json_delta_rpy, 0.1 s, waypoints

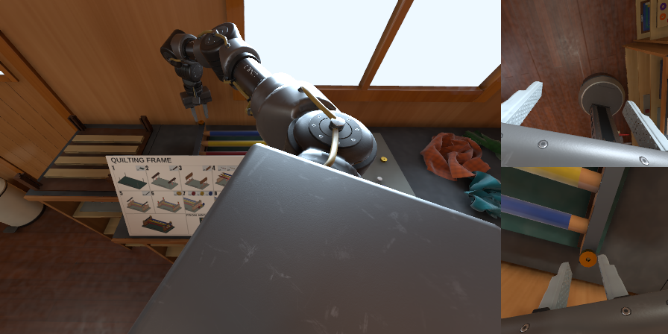R 580 -596 157, 0 -1 -100, 58 81 -1, 37. L 540 334 417, 0 0 -100, 0 -100 0, 110. Base. Head -64 53. Camera 84 -67 703, 26 -55 -80, -90 -44 0

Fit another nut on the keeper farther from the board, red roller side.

{"right": {"position": {"x": -41.3, "y": -32.4, "z": 11.8}, "rotation": {"roll": 0.2, "pitch": -0.3, "yaw": 6.8}, "grip": 0.36}, "left": {"position": {"x": -1.1, "y": -0.5, "z": 0.7}, "rotation": {"roll": 0.0, "pitch": -0.1, "yaw": 0.0}}, "head": {"pan": 0.4, "tilt": 0.0}}
